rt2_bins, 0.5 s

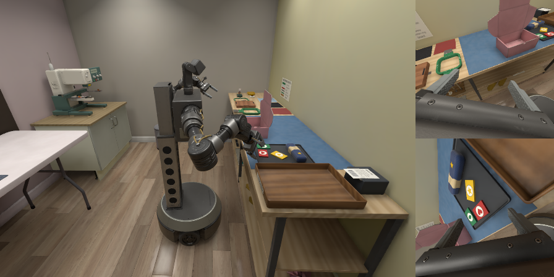R 436 -367 96, 56 40 -72, -47 -57 -68, 99. L 261 472 233, 80 -34 -50, -52 -79 -31, 110. Base. Camera 99 -1305 615, 5 90 -42, 100 -6 -2

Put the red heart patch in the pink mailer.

0 140 196 111 137 148 166 26 128 128 128 128 128 128 0 128 128 128
